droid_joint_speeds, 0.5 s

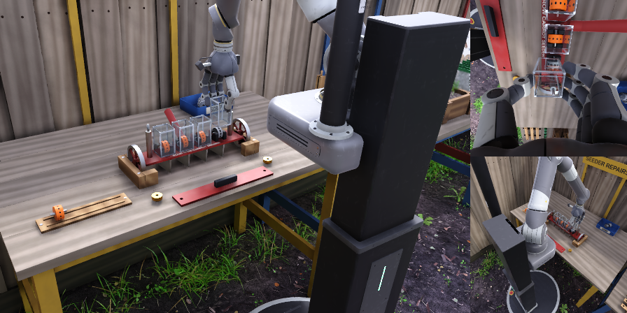R joints -39 35 -36 117 21 45 -35, 533 73 201, 0 0 -100, 100 9 0, 47, tips 0 -36 176, 30 34 178, 0 34 178, -30 33 178. Torso joints 898. Base. Camera -634 756 719, 74 -48 -47, -52 -85 4

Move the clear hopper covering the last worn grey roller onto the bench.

[-0.15, -0.27, -0.02, 0.58, 0.18, -0.41, 0.01, 0.79, 0.000, 0.000, 0.000, 0.000, 0.000, 0.000, 0.000, 0.000, 0.000, 0.000, 0.000, 0.000, 0.001, 0.000, 0.000, 0.000]
